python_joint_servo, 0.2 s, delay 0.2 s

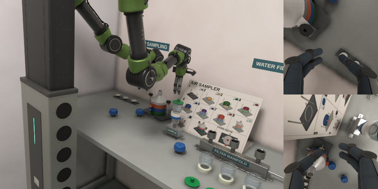R joints -6 11 99 14 -72 160, 585 -141 215, 0 1 -100, -90 -44 0, 36, tips 0 -27 145, 12 27 146, -12 26 146. L joints -11 36 48 -29 -111 -47, 628 166 142, 4 0 -100, -59 81 -2, 36, tips 0 27 145, 12 -27 146, -12 -26 146. Torso joints 825. Base. Camera -529 -871 582, 71 64 -30, 69 -72 9
right.servo_j([-0.108, 0.188, 1.736, 0.236, -1.262, 2.801])
right.gripper.move(0.036)
right.move_thumb(0.000, -0.027, 0.145)
right.move_index(0.012, 0.027, 0.146)
right.move_middle(-0.012, 0.026, 0.146)
left.servo_j([-0.190, 0.634, 0.844, -0.500, -1.944, -0.817])
left.gripper.move(0.036)
left.move_thumb(0.000, 0.027, 0.145)
left.move_index(0.012, -0.027, 0.146)
left.move_middle(-0.012, -0.026, 0.146)
torso.move(0.825)
base.move(0.000, 0.000, 0.000)

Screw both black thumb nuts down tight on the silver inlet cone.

right.servo_j([-0.105, 0.188, 1.741, 0.234, -1.268, 2.802])
right.move_middle(-0.012, 0.025, 0.146)
left.servo_j([-0.086, 0.501, 0.901, -0.501, -1.893, -0.823])
left.move_thumb(0.000, 0.027, 0.146)
left.move_middle(-0.012, -0.027, 0.146)
